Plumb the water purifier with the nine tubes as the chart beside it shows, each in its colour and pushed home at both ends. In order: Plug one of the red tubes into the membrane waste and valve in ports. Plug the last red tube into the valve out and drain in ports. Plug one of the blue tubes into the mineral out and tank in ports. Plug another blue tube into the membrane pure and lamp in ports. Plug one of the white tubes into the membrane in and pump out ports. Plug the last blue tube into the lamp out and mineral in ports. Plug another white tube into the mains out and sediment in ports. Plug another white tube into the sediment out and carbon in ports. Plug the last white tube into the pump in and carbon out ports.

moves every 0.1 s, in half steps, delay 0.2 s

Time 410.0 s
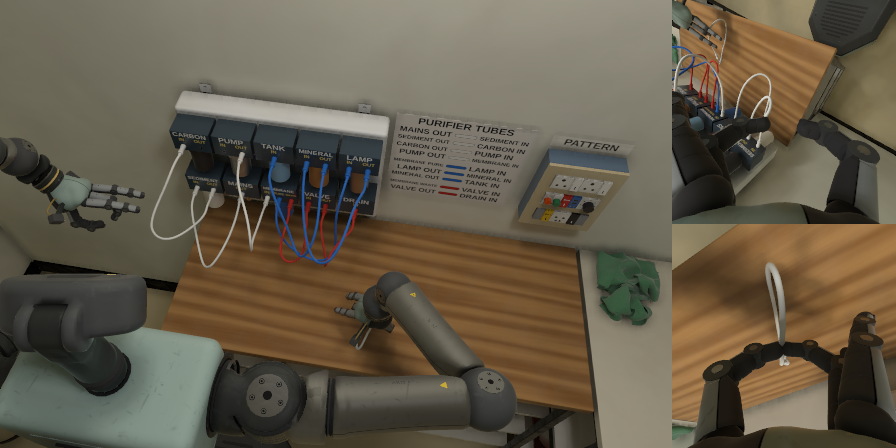C556 R526808382498597525414486548000t500490629i523584643m500505631r477577645e565714304 L375746413556582488417554487027t500523628i523397629m500478631r477398629e288690362

R404442500497494505500t500513491i500503498m500481486r500498501 L470534496476488487500
R405444503499494504500t500512492i500504498m500482487r500500501 L475534495476488487500
R407442505499494504500t500511493m500483489 L477534491476488487500
R409440505497494505500i500504497r500501499e472456586 L480536488476488487500
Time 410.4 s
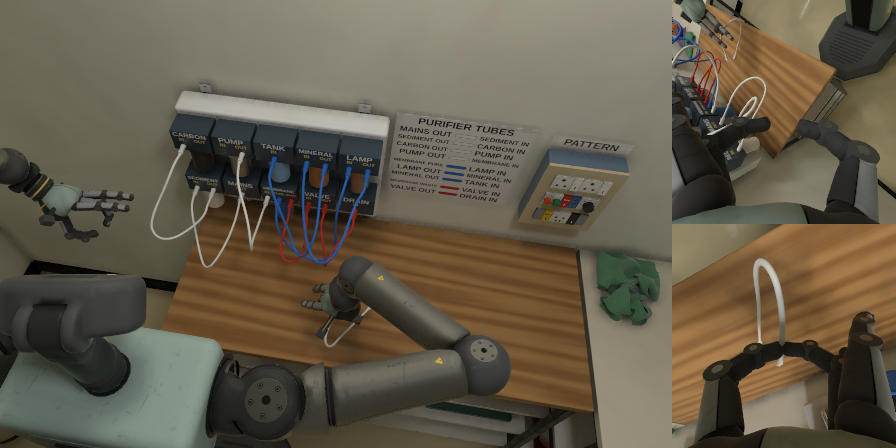C556 R505796381493597523412483544000t500490629i523584643m500505631r477576646e564709317 L368753412566572479426559469027t500523628i523397629m500478631r477398629e285697359

R410438508 L484536487477486485500
R410438508499496504500t500512492i500500499m500482487 L491538484477486485500
R410438508499494504500t500511492i500497502m500483488e451446578 L498540481476488487500
R409438507499494504500i500495503e442426572 L506540479476488487500
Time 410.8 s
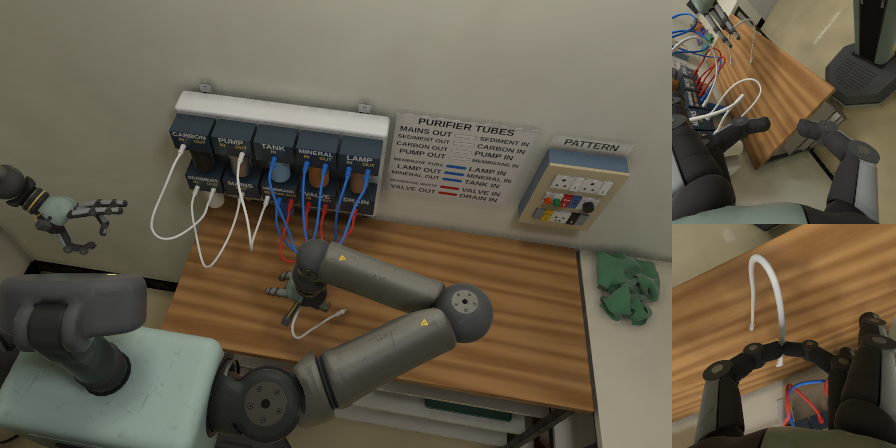C556 R485783383491597522411482542000t500490630i523587641m500505631r477576645e558700336 L365761410576560474436560451027t500523628i523397629m500478631r477398629e283704357

R410440508499496504500i500495503e436424562 L512538480477488485500
R412440508499496504500i500498501e436438554 L518536481477488485500
R412438508499496506500i500499500e435448546 L522536482476486487500
R412438508499496506500i500499500 L524534483476486487500
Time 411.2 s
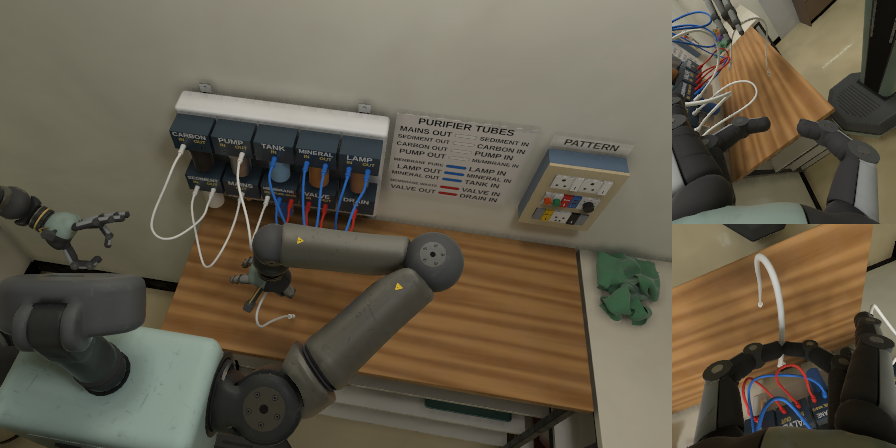C556 R464769385488597521410480538000t500490630i523583643m500505631r477577645e545685352 L366770406584546471448555435027t500523628i523397629m500478631r477398629e281708355

R413438506499494504500i500498501 L526532483479488485500
R412438508499494504500t500513491i500497501m500480485r500501500 L528532483479488485500
R412438510499496504500t500515489m500477482 L528532481477486485500
R413438515499496504500t500517487m500475479e428460524 L530532482477486485500
